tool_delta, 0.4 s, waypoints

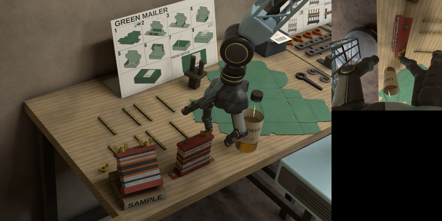R 224 893 1108, -1 100 0, -59 -1 80, 58, tips 0 -33 173, 30 120 161, 0 47 179, -30 120 161. Base. Camera 1030, 5 60 80, 100 -8 0

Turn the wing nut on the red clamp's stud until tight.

R500514455500500498452t500515477i500487509m500469492r500487509 B500500500
